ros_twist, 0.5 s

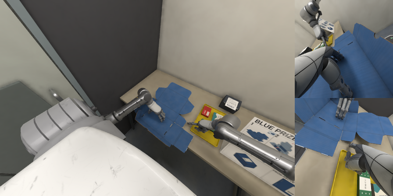R 556 -88 802, -9 -26 -96, 27 92 -28, 0, tips 29 91 94, 29 155 104, 6 43 70, -11 41 64. L 461 250 796, 2 -3 -100, -14 99 -3, 104, tips 9 11 132, 25 -112 135, 6 -113 135, -11 -113 132. Base. Head 39 50. Camera 112 49 1506, 50 41 -76, 63 -78 0

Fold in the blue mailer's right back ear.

right_twist: {linear: {x: -0.010, y: 0.059, z: 0.016}, angular: {x: 0.18, y: -0.04, z: 0.33}}
right_gripper: {position: 0.000}
right_thumb: {thumb_x: 0.000, thumb_y: 0.000, thumb_z: 0.000}
right_index: {index_x: 0.006, index_y: 0.002, index_z: -0.004}
right_middle: {middle_x: 0.000, middle_y: 0.000, middle_z: 0.000}
right_ring: {ring_x: 0.000, ring_y: 0.000, ring_z: 0.000}
left_twist: {linear: {x: 0.000, y: -0.002, z: 0.000}, angular: {x: 0.00, y: 0.00, z: 0.00}}
left_gripper: {position: 0.091}
left_thumb: {thumb_x: 0.000, thumb_y: 0.000, thumb_z: 0.000}
left_index: {index_x: 0.000, index_y: 0.000, index_z: 0.000}
left_middle: {middle_x: 0.002, middle_y: 0.000, middle_z: -0.001}
left_ring: {ring_x: 0.000, ring_y: 0.000, ring_z: 0.000}
cmd_vel: {linear: {x: 0.000, y: -0.001}, angular: {z: -0.002}}
head: {pan: 0.00, tilt: 0.00}
